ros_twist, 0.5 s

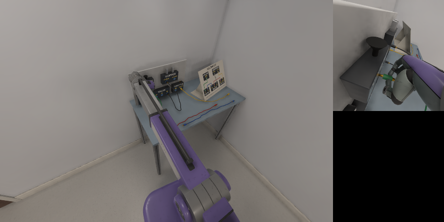R 854 -26 186, 34 2 -94, 5 -100 0, 0, tips 15 36 105, 19 59 103, 7 32 69, -8 28 64, -17 30 56. Base. Camera 32 142 775, 65 -26 -72, -37 -93 0

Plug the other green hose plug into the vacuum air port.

twist: {linear: {x: 0.015, y: 0.006, z: -0.002}, angular: {x: 0.00, y: 0.00, z: 0.00}}
gripper: {position: 0.000}
thumb: {thumb_x: 0.000, thumb_y: 0.014, thumb_z: -0.008}
index: {index_x: 0.003, index_y: -0.013, index_z: -0.009}
middle: {middle_x: 0.000, middle_y: 0.000, middle_z: 0.002}
ring: {ring_x: 0.000, ring_y: 0.000, ring_z: 0.000}
little: {little_x: 0.000, little_y: 0.000, little_z: 0.000}
cmd_vel: {linear: {x: 0.000, y: 0.000}, angular: {z: 0.000}}
